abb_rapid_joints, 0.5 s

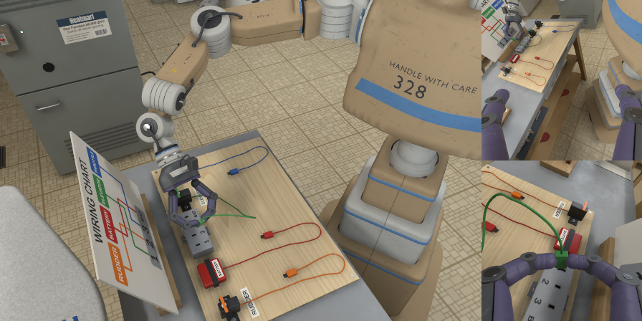R joints 87 57 -105 66 -29 44 131, 534 -343 88, 37 71 -60, 93 -30 21, 8, tips 0 -13 129, 0 12 130. L joints 68 70 -27 138 -64 38 164, 273 168 291, 3 -81 -58, -95 15 -26, 126, tips 0 75 146, 0 -74 147. Torso joints 442. Base. Camera 885 -14 779, -58 -37 -72, -52 86 -2
T_ROB_R: MoveAbsJ [87.4,57.5,-105.3,66.0,-29.1,43.7,131.0], vmax, fine, tool0;
T_ROB_R: g_MoveTo 8.3;
T_ROB_R: Set_thumb [0.0,-13.2,129.1];
T_ROB_R: Set_index [0.0,11.8,129.8];
T_ROB_L: MoveAbsJ [68.3,69.6,-27.0,137.9,-63.9,37.7,163.6], vmax, fine, tool0;
T_ROB_L: g_MoveTo 126.1;
T_ROB_L: Set_thumb [0.0,74.6,146.0];
T_ROB_L: Set_index [0.0,-74.1,146.5];
Set_torso [442.3];
Set_base [0.0,0.0,0.0];

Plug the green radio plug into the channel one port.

T_ROB_R: MoveAbsJ [63.8,55.8,-86.4,58.0,-12.5,47.2,145.0], vmax, fine, tool0;
T_ROB_R: g_MoveTo 0.0;
T_ROB_R: Set_thumb [0.0,1.7,119.1];
T_ROB_R: Set_index [0.0,-12.2,112.8];
Set_base [0.0,-0.2,0.0];
